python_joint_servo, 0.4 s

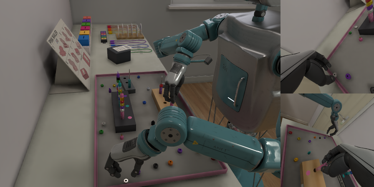R joints 80 9 -68 116 45 -94 52, 436 76 112, 0 1 -100, 77 64 1, 5, tips 15 35 124, 24 56 125, 6 55 125. L joints 68 48 -44 83 61 -67 7, 647 331 56, 0 0 -100, -96 27 0, 27, tips 15 -26 125, 24 -68 125, 6 -68 125. Torso joints 204. Base. Camera 686 693 547, -17 -83 -54, -98 18 3
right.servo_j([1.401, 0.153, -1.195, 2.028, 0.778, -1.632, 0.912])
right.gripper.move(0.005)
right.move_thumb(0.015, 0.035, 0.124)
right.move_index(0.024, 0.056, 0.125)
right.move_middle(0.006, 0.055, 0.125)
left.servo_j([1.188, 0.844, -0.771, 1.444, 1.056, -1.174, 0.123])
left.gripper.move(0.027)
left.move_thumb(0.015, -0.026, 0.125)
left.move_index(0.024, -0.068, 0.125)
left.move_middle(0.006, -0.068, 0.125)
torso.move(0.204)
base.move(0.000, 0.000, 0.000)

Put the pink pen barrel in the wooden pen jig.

right.servo_j([1.392, 0.156, -1.203, 2.029, 0.768, -1.624, 0.911])
right.gripper.move(0.000)
right.move_thumb(0.016, 0.045, 0.121)
right.move_index(0.023, 0.051, 0.123)
right.move_middle(0.006, 0.049, 0.122)
left.servo_j([1.187, 0.844, -0.772, 1.444, 1.055, -1.174, 0.124])
left.move_middle(0.006, -0.067, 0.125)
